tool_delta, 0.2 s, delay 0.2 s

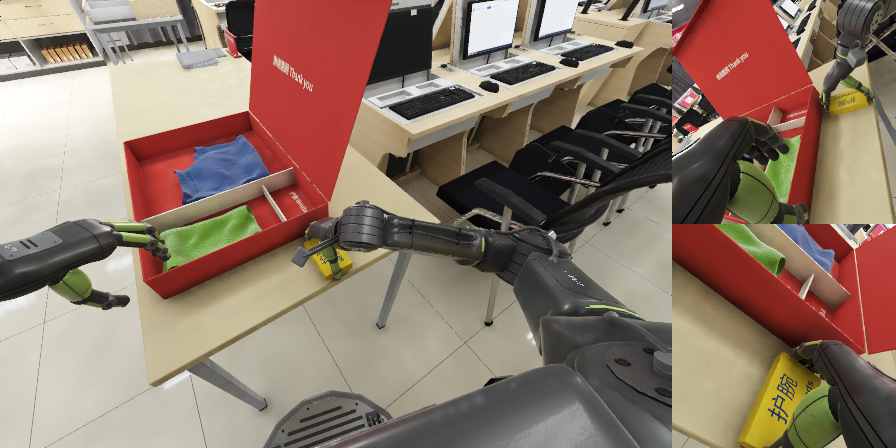R -28 507 345, -1 100 -1, -53 0 85, 96, tips 15 -13 122, 21 110 122, 4 109 123, -13 108 121, -28 103 103. L -278 324 188, 11 97 22, -46 25 -85, 59, tips 15 -10 125, 21 -84 126, 4 -84 125, -12 -85 121, -27 -87 109. Base. Head -16 49. Camera 521, 0 75 66, 100 0 0

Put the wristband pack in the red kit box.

R500501478500500500497t500506501i500495502m500499500r500496501l500500500 L500500500500500500501t500500500i500500500m500500500r500499500l500499500 B500500500
